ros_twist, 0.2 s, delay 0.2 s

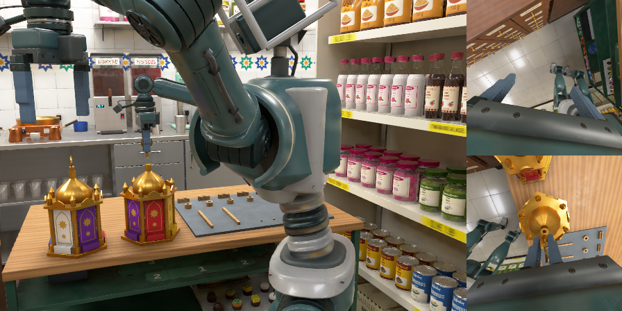R 539 -306 304, 0 -1 -100, 64 -77 1, 14. L 305 359 484, 0 0 -100, 0 -100 0, 110. Base. Camera -164 897 538, 31 -93 -19, -95 -32 -1

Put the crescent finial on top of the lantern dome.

right_twist: {linear: {x: 0.001, y: -0.007, z: -0.055}, angular: {x: 0.00, y: 0.06, z: 0.04}}
right_gripper: {position: 0.000}
left_twist: {linear: {x: 0.000, y: 0.000, z: 0.000}, angular: {x: 0.00, y: 0.00, z: 0.00}}
left_gripper: {position: 0.110}
cmd_vel: {linear: {x: 0.000, y: 0.000}, angular: {z: 0.00}}
